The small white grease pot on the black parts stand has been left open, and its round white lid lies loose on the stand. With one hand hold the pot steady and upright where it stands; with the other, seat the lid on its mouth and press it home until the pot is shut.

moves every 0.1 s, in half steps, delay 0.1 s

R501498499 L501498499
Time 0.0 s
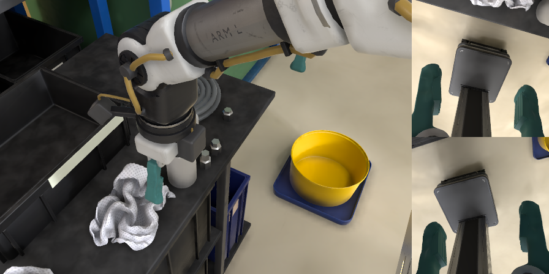C547 R542597389500600500550500587072e600508350 L487606331500600500550500587072e540515287

R497502500500498500500 L503504503504500504500
R492508500501496501500 L505516511510502513500
R476518501500490503500 L509526519516504523500
R460528505500484506500 L511532523520506530500
R448538506501478507500 L511534526522506532500
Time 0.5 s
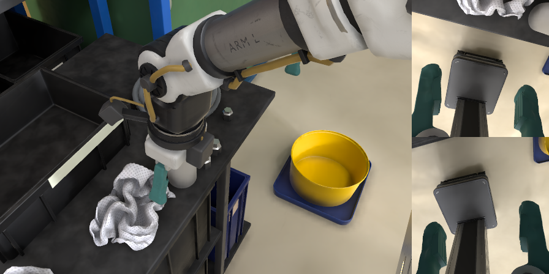C547 R538600390498600500545501589072e595509353 L488610335487599509552499585072e543514286

R439546508503474509500 L509534527525504532500
R435550510501472510500 L511534526525504532500
R432550510501472510500 L512534527525506532500
R433548508501472510500 L515536527523506530500
R432550507501472510500 L515536527525506532500
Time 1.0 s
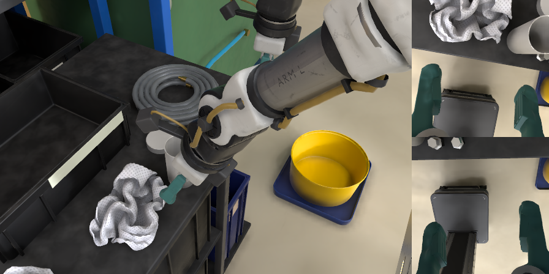C547 R522612392492600499523502597072e582516361 L491620342463588529557496582072e547514291

R430550508501472510500 L515534527525506532500
R432550510501472510500 L513532529523506533500
R433550508501472510500 L512530527523504533500
R433550508501472510500 L511532526525504535500
R433550508501472510500 L509532524525504535500e543574583
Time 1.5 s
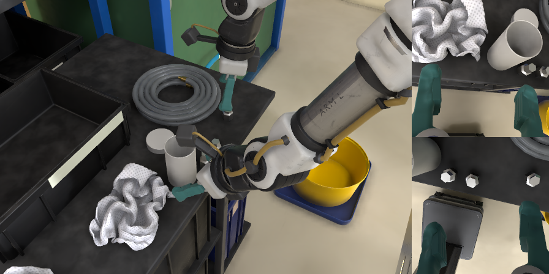C547 R505625395486599497500503600072e570527369 L494628349444568548561495579072e559524311

R432550510501472510500 L512532524525504535500e542584579
R432550510501472510500 L512532524523504533500e536588570
R430550508503472509500 L513532526523506533500e528594562
R435548507503472509500 L513534526523506533500e527598554
R442542506503476509500 L515532524523506533500
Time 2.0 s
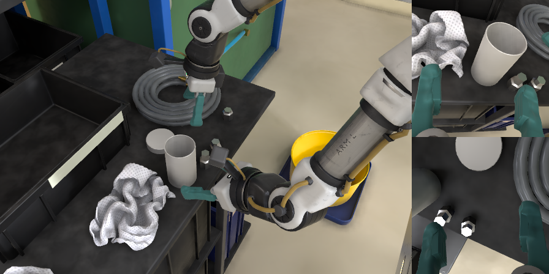C547 R488638397481598493476502597072e559545376 L497636356431540561566498575072e567545327

R455532504503482509500 L514530520523504530500
R469522502501486507500 L514526517521504527500
R483510500 L510518510514502517500
R494502500 L507508504505502509500
hold
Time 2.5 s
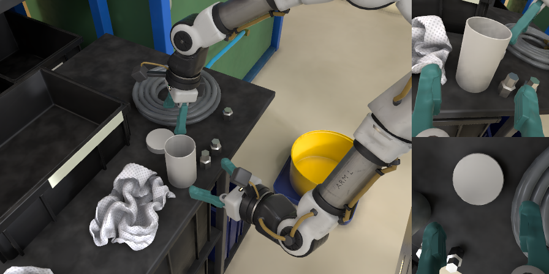C547 R481644398478597491466501594072e556554377 L499642360428518567568500573072e570562332

hold
hold
L499498499
hold
R500496497 L500496497
L500496497
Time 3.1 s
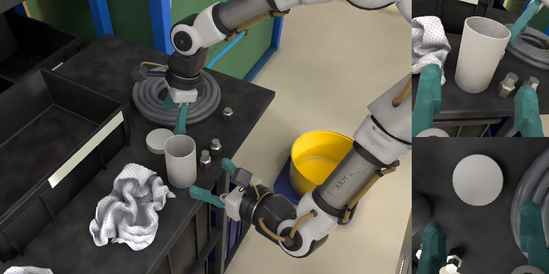C547 R481643398477597492466500594072e556554377 L499642360428518567568500573072e570562332

hold
hold
R500498497 L499498499
R493506496 L490502507
R483516491 L477506519
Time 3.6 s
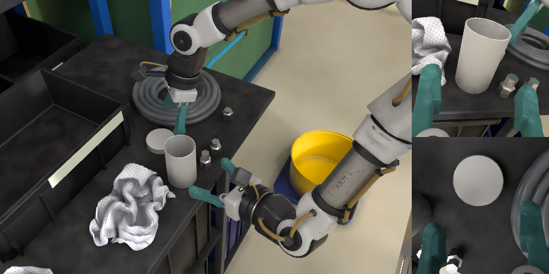C547 R480644398477597492466500594072e556554377 L498642360428518567568500573072e569562332

R468534486 L462510536
R457546486 L449512545
R465550486 L446512548
R482546492 L452510543e474528502
R496536496 L465506533
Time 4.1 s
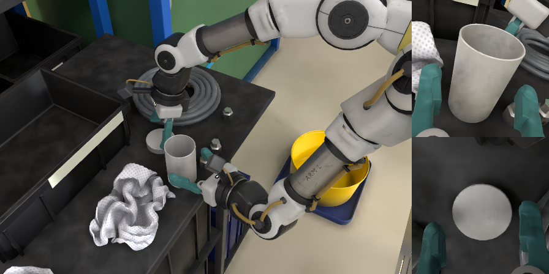C547 R472654396478597491466501594072e551570374 L486645371428517567568500573072e563567333

R501524499 L478504521
R501512499 L488500511
R501506499 L493500504
hold
hold
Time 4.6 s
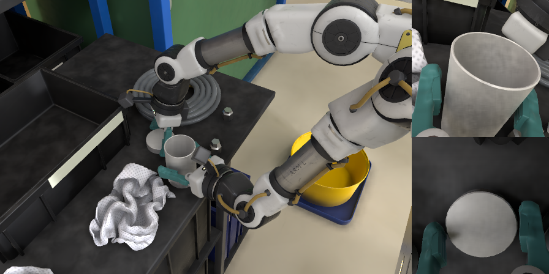C547 R472658396477597491466500594072e550574374 L483646374428518567568500573072e561569333

hold
R501498499500500500481 L501498499501500501485
hold
hold
hold
hold
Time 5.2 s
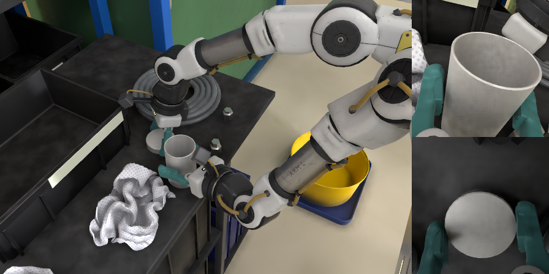C547 R472658396477597491466500594064e550574374 L483646374428517567568500573062e561570333

hold
hold
hold
L501498499500500500490
hold
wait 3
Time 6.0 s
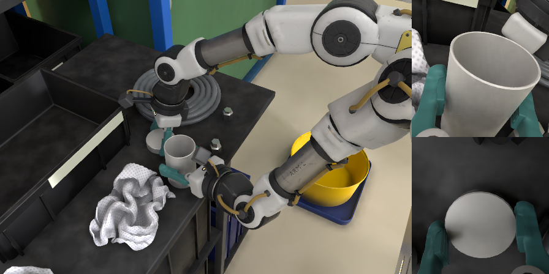C547 R472658396477597491466500594064e550574374 L483646374428517567568501573062e561570333

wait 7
R503498497 L501498499
hold
hold
hold
R503484497
R504466496500504500500
R506436492500510500500
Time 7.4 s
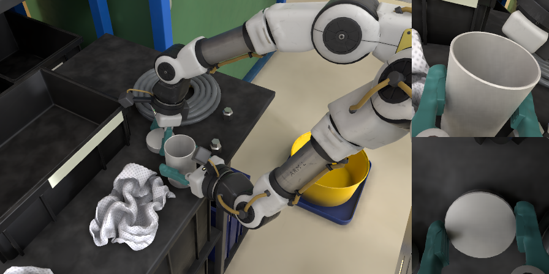C547 R472656396477597492467500594064e551571374 L483646374428517567568501573062e561570333

R509414486500514500500
R510398479500516500500
R516398471500518500500 L503498497
R525410454499520499500
R536430436499520499500
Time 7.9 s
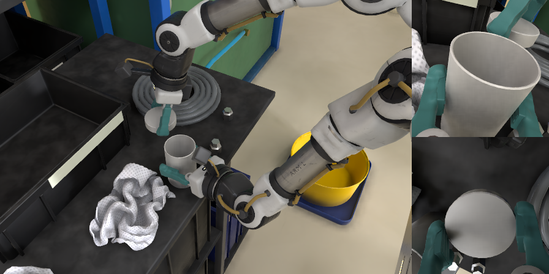C547 R476634390475597495481500598064e555547370 L483646374428517567568501573062e561570333

R545460419500520497500
R546486415500518497500
R539502427499514499500
R528504448500510500500
R516502471
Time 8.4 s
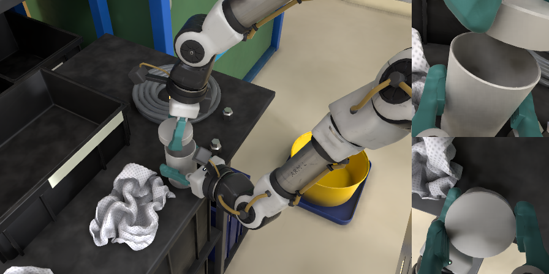C547 R485630373475597499494500600064e560533360 L483646374428517567568500573062e561570333

hold
R503498494
hold
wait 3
R501504499
R501512499
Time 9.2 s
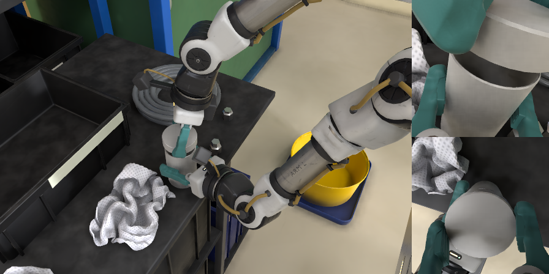C547 R486630372476597499495500600064e560533359 L483646374428517567568501573062e561570333

R501516499
R501514499
R501512499
R501512499
hold
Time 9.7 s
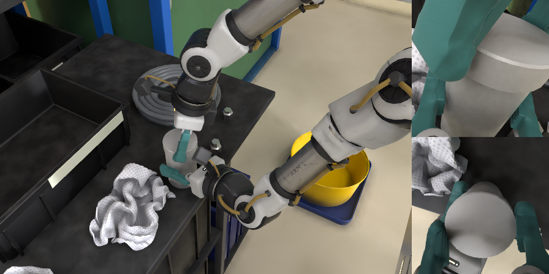C547 R486634372476597499495500600064e559535360 L483646374428517567568501573062e561570333

hold
hold
R500504497
R500512497
R500516497
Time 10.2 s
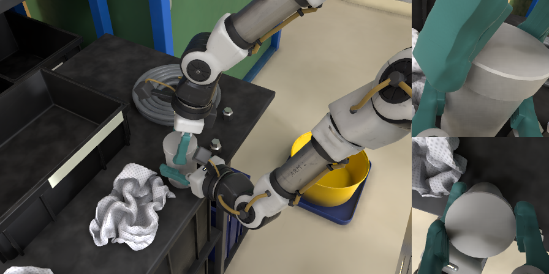C547 R486636372476597499495500600064e558535360 L483646374428517567568501573062e561570333

R501518499
R501516499
R500522497
R499522499
hold
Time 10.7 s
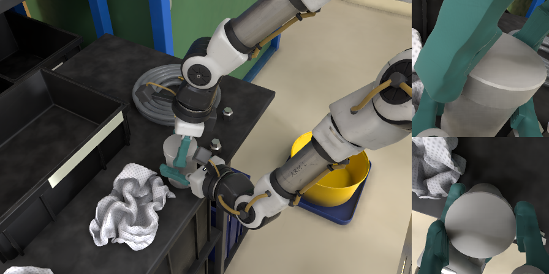C547 R486637372475597499495500600064e557536360 L483646374428517567568501573061e561570333

hold
R500510497
R501502499
R503496497
R503492497
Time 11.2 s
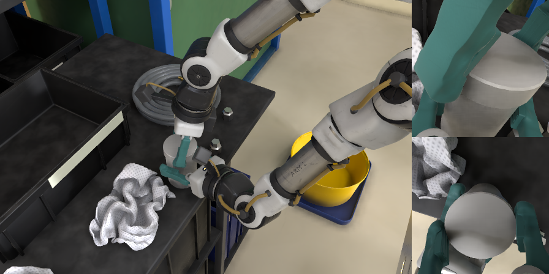C547 R486637372475597499495500600064e558536360 L483646374428517567568501573061e561570333

hold
hold
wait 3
R501498499
R501500499499500499510 L500500500501500499510
hold
